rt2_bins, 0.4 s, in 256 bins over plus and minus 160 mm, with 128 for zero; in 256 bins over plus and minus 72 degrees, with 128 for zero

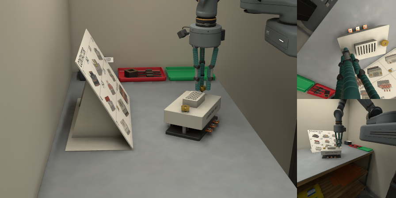R 422 138 968, -1 0 -100, 3 100 0, 23. Base. Camera 722 1446 1427, -9 -93 -36, -100 9 1

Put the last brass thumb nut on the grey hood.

0 128 128 118 128 128 128 223 128 128 128
